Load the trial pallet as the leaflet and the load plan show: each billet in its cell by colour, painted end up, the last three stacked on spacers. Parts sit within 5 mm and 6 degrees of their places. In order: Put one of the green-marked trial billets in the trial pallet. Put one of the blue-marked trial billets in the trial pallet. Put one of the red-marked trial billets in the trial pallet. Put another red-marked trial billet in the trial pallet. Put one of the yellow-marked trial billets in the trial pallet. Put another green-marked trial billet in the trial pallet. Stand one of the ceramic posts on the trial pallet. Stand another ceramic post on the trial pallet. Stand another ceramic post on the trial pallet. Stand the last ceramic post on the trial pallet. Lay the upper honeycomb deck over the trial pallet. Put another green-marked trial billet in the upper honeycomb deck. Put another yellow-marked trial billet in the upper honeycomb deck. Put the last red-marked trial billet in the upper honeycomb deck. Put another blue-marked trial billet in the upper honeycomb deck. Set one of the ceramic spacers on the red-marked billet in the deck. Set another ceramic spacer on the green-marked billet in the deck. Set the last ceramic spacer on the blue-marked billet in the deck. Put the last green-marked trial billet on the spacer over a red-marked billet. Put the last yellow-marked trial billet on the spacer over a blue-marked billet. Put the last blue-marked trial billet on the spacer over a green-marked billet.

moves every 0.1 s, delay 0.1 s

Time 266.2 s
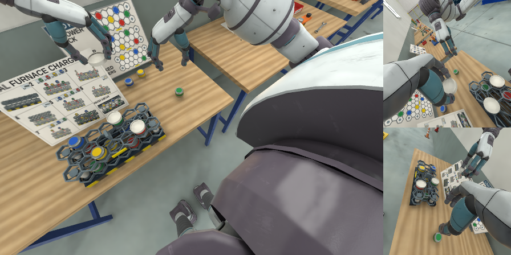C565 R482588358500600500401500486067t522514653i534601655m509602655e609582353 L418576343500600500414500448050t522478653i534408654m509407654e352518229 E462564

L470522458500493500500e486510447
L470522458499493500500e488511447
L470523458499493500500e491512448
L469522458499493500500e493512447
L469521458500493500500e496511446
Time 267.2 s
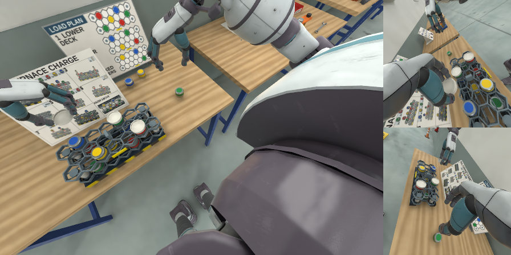C565 R482588358500600500401500486067t522514653i534601655m509602655e608582353 L390599304500600500430500429050t522478653i534408654m509407654e346531176 E462564

L486541478499496500500e503514478
L493536489
L498526497
L499519499
L500509499
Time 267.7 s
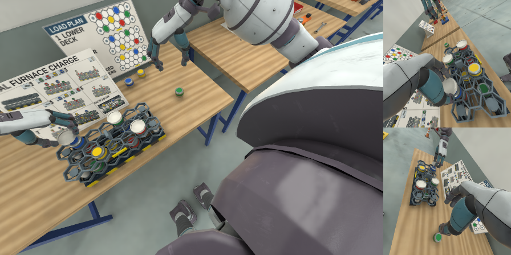C565 R482588358500600500401500486067t522514653i534601655m509602655e608582353 L385616296500600500433500426050t522478653i534408654m509408654e347536171 E462564

hold
hold
hold
hold
hold
hold
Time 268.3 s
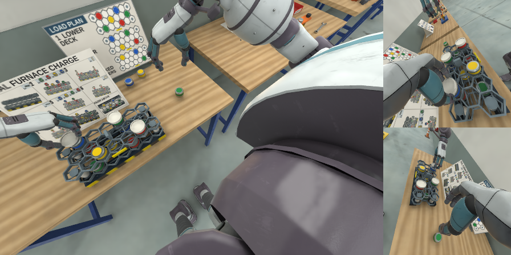C565 R482588358500600500401500486067t522514653i534601655m509602655e608582353 L384618296500600500433500426050t522478653i534408654m509408654e347537171 E462564

L500500501
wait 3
L500502500501499501500
L500504500501500503500
L500507499501500502500
L500507500
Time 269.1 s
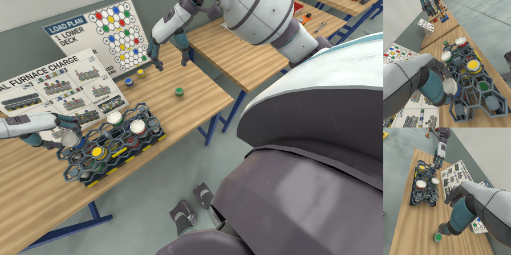C565 R482588358500600500401500486067t522514653i534601655m509602655e608582353 L384620296498600501433499425050t522478653i534408654m509408654e347537171 E462564

L500508500
L500506500
L500505500
L500503500t501485498i499507499m500508498
L500502500t500495500i500502500m500503500
